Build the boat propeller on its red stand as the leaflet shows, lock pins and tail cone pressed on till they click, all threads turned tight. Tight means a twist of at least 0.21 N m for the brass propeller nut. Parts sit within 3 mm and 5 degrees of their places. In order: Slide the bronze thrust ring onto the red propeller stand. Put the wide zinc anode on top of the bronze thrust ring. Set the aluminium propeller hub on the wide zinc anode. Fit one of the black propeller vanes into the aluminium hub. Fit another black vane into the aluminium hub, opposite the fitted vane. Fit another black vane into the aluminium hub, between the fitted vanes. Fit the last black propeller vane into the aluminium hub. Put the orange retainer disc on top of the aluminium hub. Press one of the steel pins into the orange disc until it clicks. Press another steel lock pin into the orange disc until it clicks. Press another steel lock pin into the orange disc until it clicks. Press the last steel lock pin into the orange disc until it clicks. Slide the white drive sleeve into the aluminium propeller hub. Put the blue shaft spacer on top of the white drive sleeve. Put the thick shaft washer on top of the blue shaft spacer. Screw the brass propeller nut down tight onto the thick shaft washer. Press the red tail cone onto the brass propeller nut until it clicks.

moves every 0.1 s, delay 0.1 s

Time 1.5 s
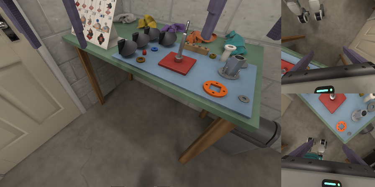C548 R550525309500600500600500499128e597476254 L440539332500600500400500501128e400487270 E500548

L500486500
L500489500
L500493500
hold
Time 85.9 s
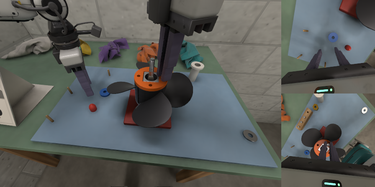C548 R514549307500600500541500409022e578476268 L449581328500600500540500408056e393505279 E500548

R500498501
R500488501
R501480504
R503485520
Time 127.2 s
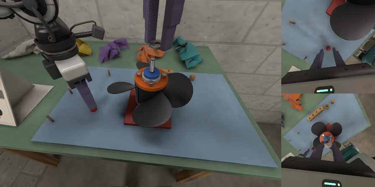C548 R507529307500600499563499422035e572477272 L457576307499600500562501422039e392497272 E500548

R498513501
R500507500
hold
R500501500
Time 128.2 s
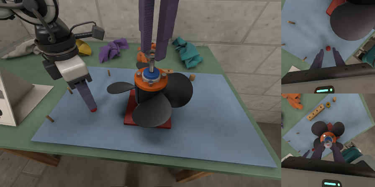C548 R506534308500600500563500422035e572478274 L457577307499600500562501422039e392497272 E500548

R500506500
R500507500
R500509500
R500512500
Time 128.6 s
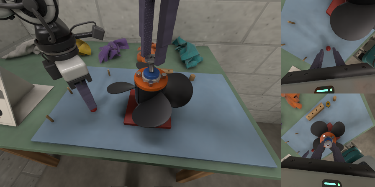C548 R506537308500600500562500422035e573479274 L457577307499600500562501422039e392497272 E500548

R500514500
R500513500
R500511500
R500508500
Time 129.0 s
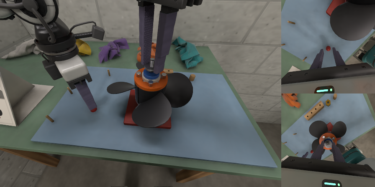C548 R506543308500600500562500422035e574481276 L457577307499600500562501422039e392497272 E500548

R500505500
R500503500
hold
hold
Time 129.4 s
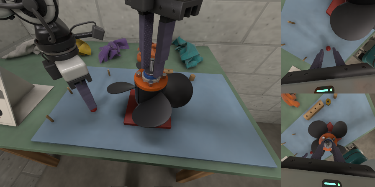C548 R506545308500600500562500422035e574481276 L457577307499600500562501422039e392497272 E500548

R500501500500500500511
hold
hold
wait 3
R500495500e498496497
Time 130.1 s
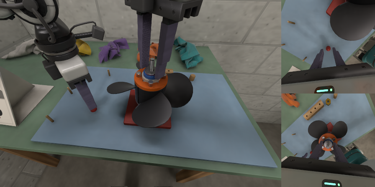C548 R506545308500600500562500422046e574481276 L457577307499600500562501422039e392497272 E500548

R501486500e497494495
R507484508500504500500e500496496
R518490520500511500500
R528503530500516500500
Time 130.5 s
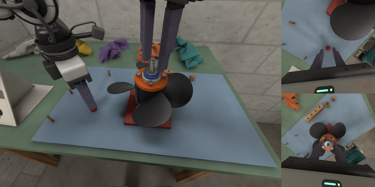C548 R508540311500600500559500419046e574480275 L457577307499600500562501422039e392497272 E500548

R532517534500519500500
R533525536500520499500
R532527536500520499500
R532527536500520500500e510512507
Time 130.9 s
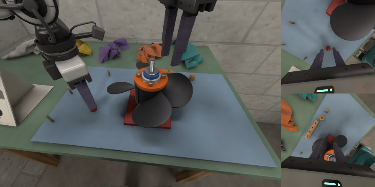C548 R522548325500600499533499406046e580484277 L457577307499600500562501422039e392497272 E500548

R533527536501519500500
R533527535501519499500
R532527535501519499500
R526530528501516500500
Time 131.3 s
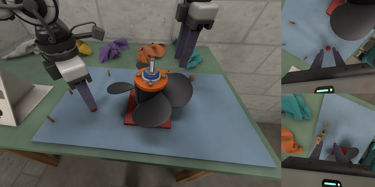C548 R537560341500600499504499400046e583491282 L457577307499600500562501422039e392497272 E500548

R517534518501510500500
R508534509501505500500
R503530503
R500522500e505512505
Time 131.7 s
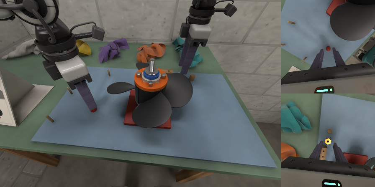C548 R544576348500600500490500401046e586500286 L457577307499600500562501422039e392497272 E500548

R499513500500500500500e504510504
R500506500
R500502500
R500501500
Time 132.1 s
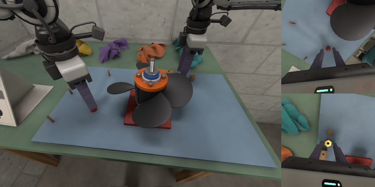C548 R544580348500600500490500401046e587502288 L457577307499600500562501422039e392497272 E500548

hold
hold
hold
R499507500500502500500
R499513500500503500500
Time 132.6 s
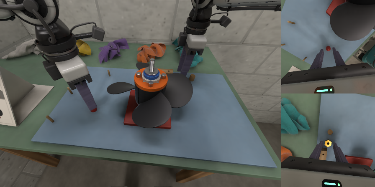C548 R544580348500600500490500401046e587502288 L457577307499600500562501422039e392497272 E500548

R499513500
R500509500
hold
R500501500
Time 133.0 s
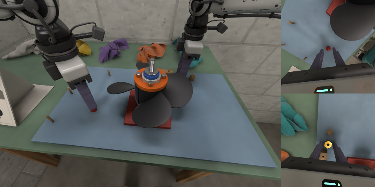C548 R543585348500600500487500401046e587504289 L457577307499600500562501422039e392497272 E500548

hold
hold
R500500500501500500460
R500500500500500500460
R501500500500500500460
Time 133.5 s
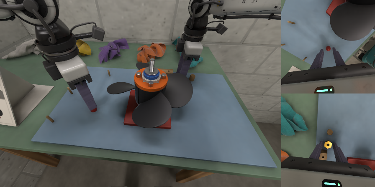C548 R543585348500600500487500401046e587504288 L457577307499600500562501422039e392497272 E500548

R500500500500500500460
hold
hold
R500498500
R500489500
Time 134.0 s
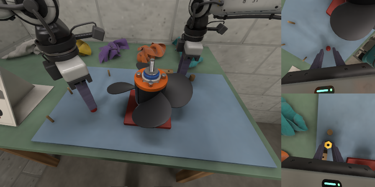C548 R543585348500600500487500401030e587504288 L457577307499600500562501422039e392497272 E500548

R498477498500497500500
R493465493500486500500
R487458487500475500500
R484462482500469499500
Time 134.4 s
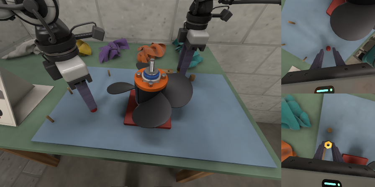C548 R541574346500600500502500400030e587501287 L457577307499600500562501422039e392497272 E500548

R482469480500465499500e496487493
R482474480499464500500e496489494
R482474480499464500500e496492496
R482474480499464500500e496493497
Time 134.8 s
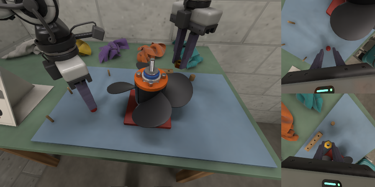C548 R532558336500600501558500418030e586494283 L457577307499600500562501422039e392497272 E500548

R481474480499464500500e495493497
R481474480500464500500e494493497
R482475480500464500500e493493497
R482475480499463500500e491493498
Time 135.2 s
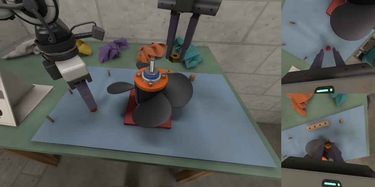C548 R525548329500600501589500455030e584492282 L457577307499600500562501422039e392497272 E500548

R482474480499463500500
R482474480500464500500
R481474480500464500500
R481474480500464500500
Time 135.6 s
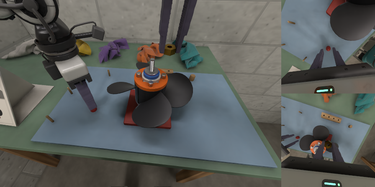C548 R517537320500600501600500510030e580489282 L457577307499600500562501422039e392497272 E500548

R482475480500464500500e485493498
R483480481499465500500e486494498
R484488483499468500500
R488503487500476500500
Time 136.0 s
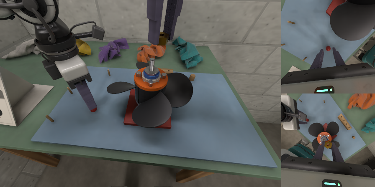C548 R509527311500600500580500560030e573486281 L457577307499600500562501422039e392497272 E500548

R492515491500484500500
R496515496500492500500
R499510499
R500505500
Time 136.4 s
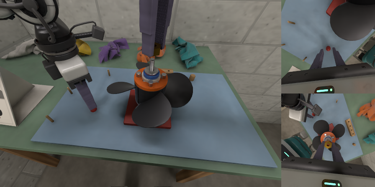C548 R506532308500600500566500575030e572488283 L457577307499600500562501422039e392497272 E500548

hold
R500501500
hold
hold
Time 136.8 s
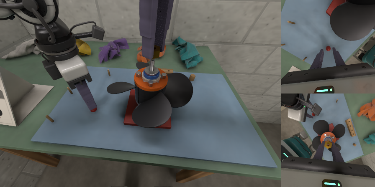C548 R506533308500600500566500575030e573489284 L457577307499600500562501422039e392497272 E500548

hold
R501502500
R501505500
R501507500
R500507500
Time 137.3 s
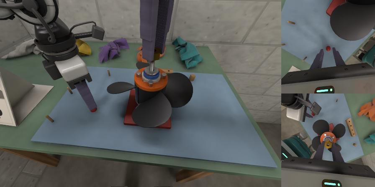C548 R506535308500600500566500575030e574490284 L457577307499600500562501422039e392497272 E500548

R500508500
R500509500
R500510500
R500510500e502501500
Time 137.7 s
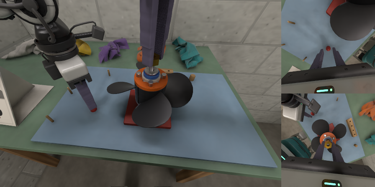C548 R506538308500600500566500575030e575491285 L457577307499600500562501422039e392497272 E500548

R500508500
R500505500
R500503500
R501501500
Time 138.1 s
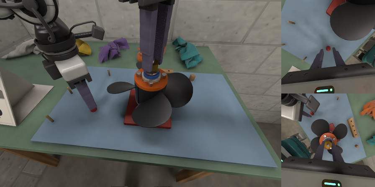C548 R506541308500600500566500575030e576492285 L457576307499600500562501422039e392497272 E500548

hold
hold
R501501500500517500500
R501501500500536500500
R501501500500546499500e499488491
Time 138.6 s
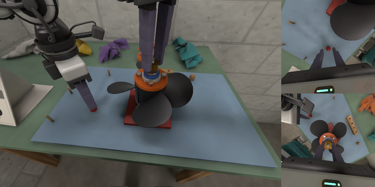C548 R506541308500600500578500562030e576491285 L457576307499600500562501422039e392497272 E500548

R501501500500550500500
R501501500500552500500e499486489
R501501500500553500500
R501501500500553500500e497486487
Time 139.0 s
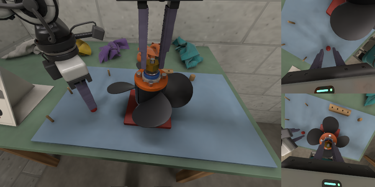C548 R506542308500600500600500491030e575486280 L457577307499600500562501422039e392497272 E500548

R501501500499553500500
R502501500500553500500e496486487
R502501500500552500500
R502501500500552499500e493486485
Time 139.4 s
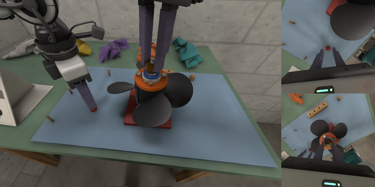C548 R506542308500600500563500423030e574480275 L457577307499600500562501422039e392497272 E500548

R502501500500553499500
R502501500500553500500e492486484
R502501499500552500500
R502501499500552499500
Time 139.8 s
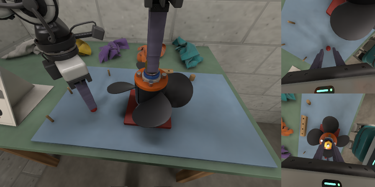C548 R506542308499600500480500402030e570473267 L457577307499600500562501422039e392497272 E500548

R502501499499553499500e493493491
R502501499499553500500e498498497
R502501499499553500500e501501501
R502501499499553500500e501501502
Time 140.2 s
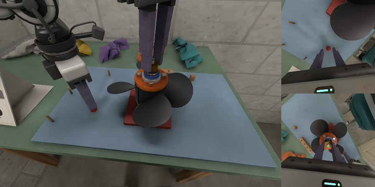C548 R506542308500600501421500438030e568471265 L457577307499600500562501422039e392497272 E500548

R502501499499552500500e500500501
R502501499499552500500e500500500
R501501499500553500500e500500500
R501501499500553500500e500500500
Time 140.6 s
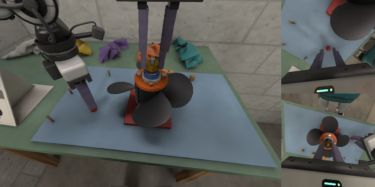C548 R506542308500600501403500523030e568471265 L457577307499600500562501422039e392497272 E500548

R501501499499552500500e502502502
R501501499500552500500e501501501
R501501499500552500500e500499499
R501501499500548500500e501500501
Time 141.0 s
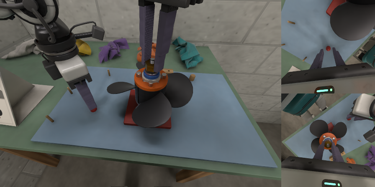C548 R506542308500600501439500580030e568471265 L457577307499600500562501422039e392497272 E500548

R501501499500541500512
R501501499500525500500
hold
hold
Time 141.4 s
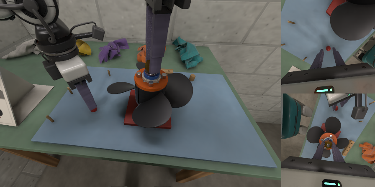C548 R506542308501600500485500599041e567471264 L457577307499600500562501422039e392497272 E500548

R500500501500497500500
R499500500500481500500
R499500500500464500500
R500500500500453500500
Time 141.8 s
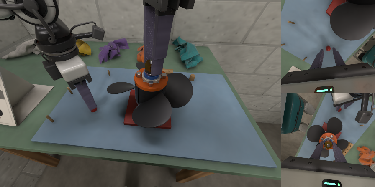C548 R506542308500600500465500594042e568471265 L457577307499600500562501422039e392497272 E500548

R500500500500448500500
R500500500500446500500
R500500500499446500500
R500500500499446500500
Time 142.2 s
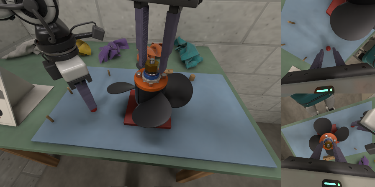C548 R506542308500600500405500532042e573479274 L457577307499600500562501422039e392497272 E500548

R500500501500446500500
R500500500500446500500e504513511
R500500500500446500500
R500500500500446500500
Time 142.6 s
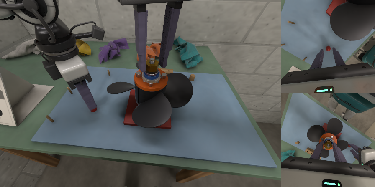C548 R506542308500600500408500461042e575484278 L457577307499600500562501422039e392497272 E500548

R500501500500446500500
R500501500500446500500e501512510
R500500500499445500500
R500500499499445500500
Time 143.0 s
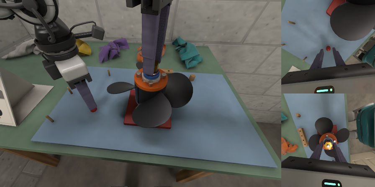C548 R506542308500600500467500406042e576490283 L457577307499600500562501422039e392497272 E500548

R500500500500446500500
R500500500500446500500e499503502
R500500500500446500500e499497498
R500500500500446500500e500497498
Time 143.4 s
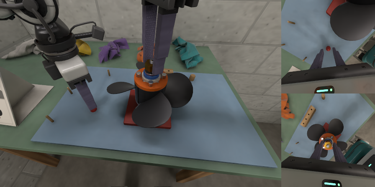C548 R506542308500600500556500417042e576494287 L457577307499600500562501422039e392497272 E500548

R500500500500446500500e500501501
R500500500500445500500e499500501
R500500500500445500500e499498499
R500500500500446500500e499500500
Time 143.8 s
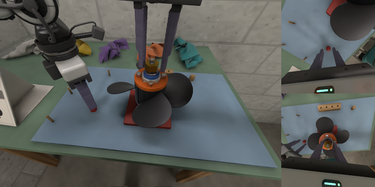C548 R506542308500600500599500486042e576494286 L457577307499600500562501422039e392497272 E500548

R500500500500447500500e499500500
R500500500500450500500e499500500
R500500500500457500500
R500500500500475500500
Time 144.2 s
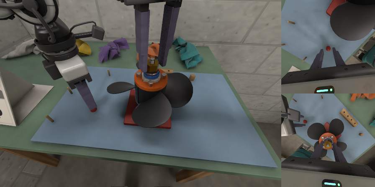C548 R506542308500600500582500557042e576495287 L457576307499600500562501422039e392497272 E500548

R500500500500492500500
hold
R500500500500500500460
R500500500500500500460
R500500500500500500460
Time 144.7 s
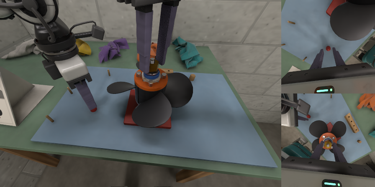C548 R506542308500600500578500563042e575496288 L457576307499600500562501422039e392497272 E500548

hold
R501500500501500499470
hold
R501500500500500500500
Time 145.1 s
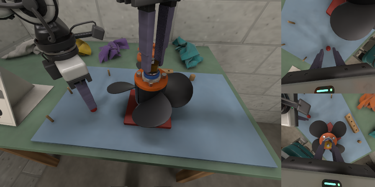C548 R506542308500600500578500563030e575496288 L457576307499600500562501422039e392497272 E500548

hold
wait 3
R501500500500519500500
R501500500500538500500e500489493
R501500500500548500500
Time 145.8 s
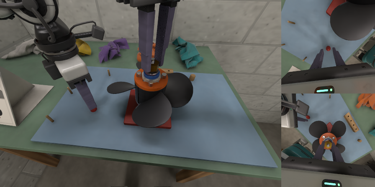C548 R506542308500600500588500547030e576493286 L457576307499600500562501422039e392497272 E500548

R501500500500552500500e500486490
R501500500500554500500
R501500500500555500500e499485489
R501500500500555500500
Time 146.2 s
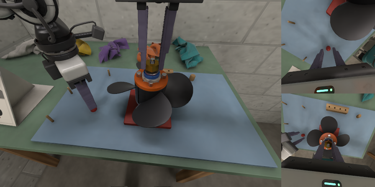C548 R506542308500600500596500471030e575488282 L457577307499600500562501422039e392497272 E500548

R502500500500555500500
R502500500500555500500e497485486
R502500500500555500500
R502500500500555500500
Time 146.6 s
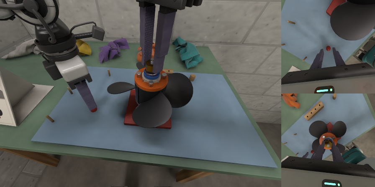C548 R506542308500600500544500410030e574482276 L457577307499600500562501422039e392497272 E500548

R502500500500555500500e494484485
R502500500500555500500 L501500500
R502500499500555499500
R502500499500555499500e490485483
